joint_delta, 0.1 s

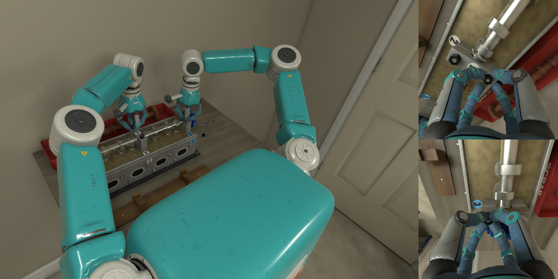R joints 117 64 -98 101 117 -82 102, 464 -224 164, 0 0 -100, 68 -73 0, 7, tips 0 -10 122, 11 0 122, 0 10 122, -11 0 122. L joints 116 14 -87 47 -65 92 136, 526 -37 166, 0 0 -100, 17 99 0, 21, tips 0 17 123, 17 0 123, 0 -17 123, -17 0 123. Torso joints 336. Base. Camera -132 300 732, 52 -57 -64, -66 -74 12

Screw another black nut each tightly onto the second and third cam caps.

R508499490501506504614493t500521485i469500476m500470475r529500477 L502504495507505497562501t500499500i500500500m500500500r500500500 B500500500
